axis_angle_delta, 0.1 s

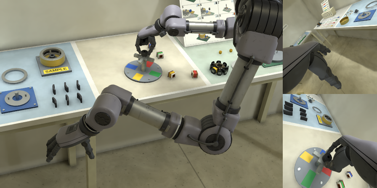R 383 -391 107, 0 1 -100, 97 -25 0, 12, tips 14 28 124, 22 66 125, 5 45 62, -12 43 56, -28 40 50. L 518 346 188, 0 0 -100, -100 0 0, 96, tips 15 12 123, 26 -105 124, 5 -106 125, -16 -106 122, -40 -102 103. Base. Camera 247 1218 1131, 7 -78 -62, -99 -13 5

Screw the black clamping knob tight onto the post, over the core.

right position: 0.3 0.0 0.0; rotation: -0.02 0.04 -1.00 10.5; gripper: 0.0; thumb: 0.2 0.7 -0.1; index: -0.1 -0.7 -0.2; middle: 0.0 0.0 0.0; ring: 0.0 0.0 0.0; little: 0.0 0.0 0.0
left position: 0.0 0.0 0.0
base: 0.0 0.0 0.0
